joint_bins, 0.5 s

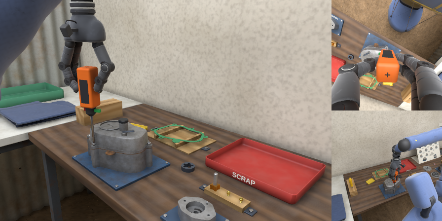R joints 155 38 -115 132 -68 48 77, 477 -151 1074, 0 0 -100, -27 96 0, 36, tips 0 -29 176, 15 30 177, -15 30 178. Torso joints 457. Camera 17 -756 1238, 76 57 -31, 60 -80 0

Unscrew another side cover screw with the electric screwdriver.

128 128 128 128 128 128 127 35 128 128 128 128 128 128 128 128 128 128
